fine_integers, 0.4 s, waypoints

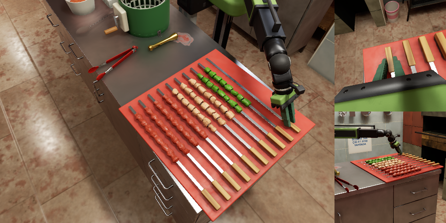R 742 -373 34, 56 4 -82, 7 -100 0, 19. Camera 889 -1061 888, -46 31 -83, 57 82 -1
74215,-37277,3374,-29801,-1086,-9240,1910

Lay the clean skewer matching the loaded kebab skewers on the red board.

74188,-37280,3136,-29780,-1084,-9307,3610
